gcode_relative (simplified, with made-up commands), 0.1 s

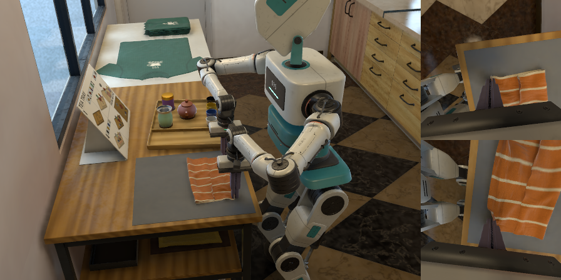R 316 -87 836, 2 0 -100, 100 -8 2, 2. L 339 155 835, 3 0 -100, 100 -8 3, 2. Base. Camera 663 1369 1872, -16 -83 -53, -98 21 -3

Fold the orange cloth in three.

T1 G91 G1 X3.7 Y-0.4 Z4.0 A0.2 B0.4 C-0.2 S3.0
T2 G91 G1 X4.3 Y-0.7 Z4.0 A-0.2 B0.6 C-0.2 S0.0
